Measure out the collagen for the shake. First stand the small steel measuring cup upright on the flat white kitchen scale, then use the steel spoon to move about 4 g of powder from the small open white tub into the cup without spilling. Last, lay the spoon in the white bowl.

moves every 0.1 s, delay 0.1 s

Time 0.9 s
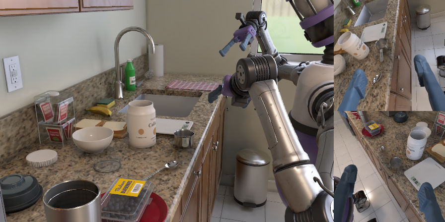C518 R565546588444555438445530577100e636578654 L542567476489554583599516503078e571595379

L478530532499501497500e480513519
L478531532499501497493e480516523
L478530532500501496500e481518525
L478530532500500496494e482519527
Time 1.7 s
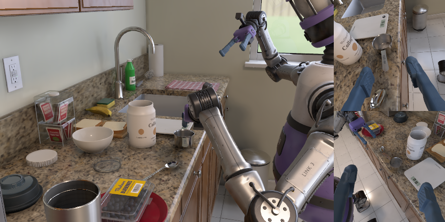C518 R565546588444555438445530577100e636578654 L523594505499557582600504498054e555607399

L483522524
L489516516500500499500
L494509509500500499500
L497503503500499499497
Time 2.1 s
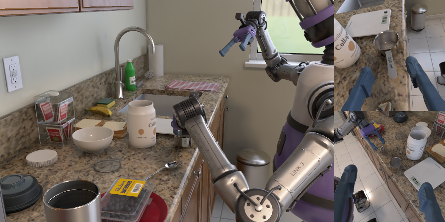C518 R565546588444555438444530577100e636578654 L517603514503557582600500497054e551612409

hold
hold
hold
hold
L500507506
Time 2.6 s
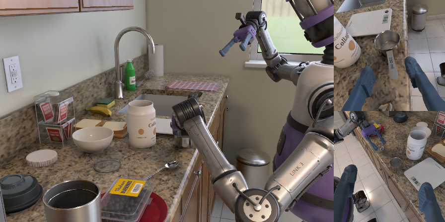C518 R565546588444554438444530577100e636578654 L516603514502557582600500498051e551612410

L500515513
L501521518
L500524520500499500500
L500524519
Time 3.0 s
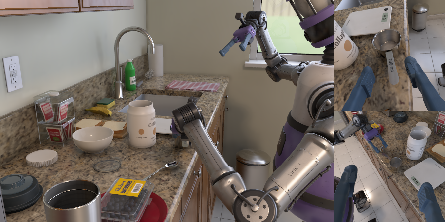C518 R565546588444555438444531577100e636578654 L516609519502557582600500498051e551615413

L501520517
L501517514
L500514512
L500508506
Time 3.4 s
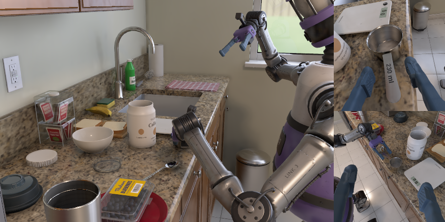C518 R565546588444555438444530577100e636578654 L516618527502557582600499498051e552619418

L500502502
L500500500
L500500500500500501460
L500500500500500500460
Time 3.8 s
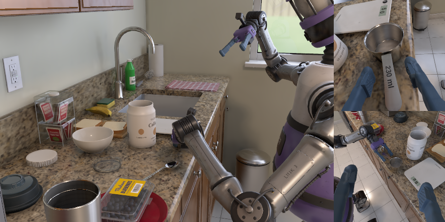C518 R565546588444554438444530577100e636578654 L516620529501557582600500498051e552620419

L500500500500500500460
L500500500500500500465
hold
hold
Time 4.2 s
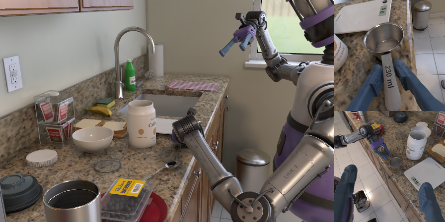C518 R565546588444555438444531577100e636578654 L516620529501557582600500498016e552620419

L500499500
L500495500
L500489500
L500484500
L500481500
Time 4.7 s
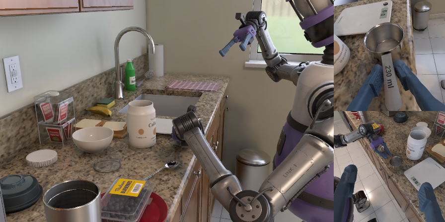C518 R565546588444554438444531577100e636578654 L516617528501557582600500498016e551619419

L500483500
L500488500
L500494500
hold
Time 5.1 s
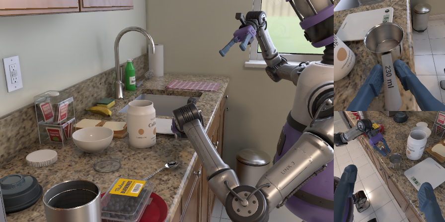C518 R565546588444554438444530577100e636578654 L516611528501557582600500498016e549616420

hold
L498498508500498500500
L495496517500495500500
L491494529500492500500e491500527
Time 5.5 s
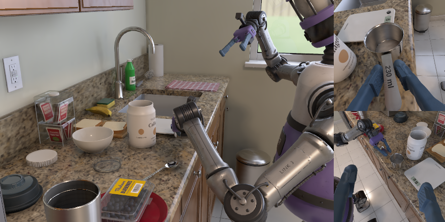C518 R565546588444555438444530577100e636578654 L516610531500557582600500501016e548616422

L488493538500490500500e490499536
L486495544500488500500e490497540
L485497547500487501500e492497543
L485500548500487501500
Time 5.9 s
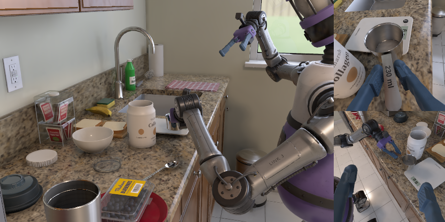C518 R565546588444555438445530577100e636578654 L509608551485558580598500519016e543615441

L486501548501487500500
L486502546501487500500
L487504542500488501500
L491510530500492501500
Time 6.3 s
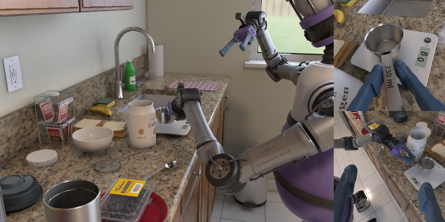C518 R565546588444555438445530577100e636578654 L504609569472558577594499535016e542613456

L494514516501496501500
L497515506501498500500
L499513501
L500508500
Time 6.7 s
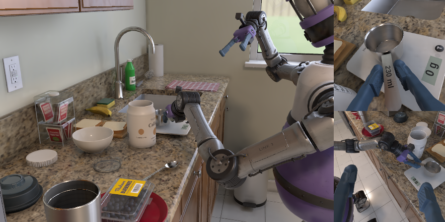C518 R565546588444555438444530577100e636578654 L501614576467557575591500540016e544613464

L500503499500500500535
hold
hold
L500500500
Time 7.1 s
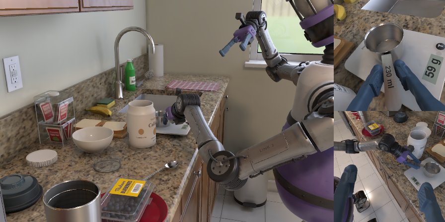C518 R565546588444554438444530577100e636578654 L501616576467557575591500540023e544614464

hold
hold
hold
hold
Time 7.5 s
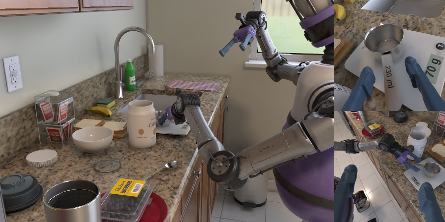C518 R565546588444554438444531577100e636578654 L501616576467557575591500541052e544614464

L501491498
L503481494500500500503
L504469490500499500503
L505459487500498500515
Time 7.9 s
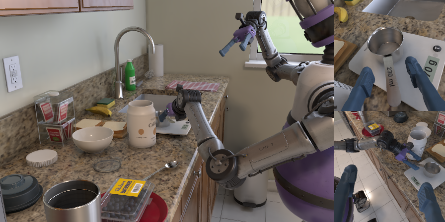C518 R565546588444554438444531577100e636578654 L502610574467557575591500541054e543613463

L504455485499493500500
L501456484499488500530
L497461483500485500500e494485507
L492467482500483500511
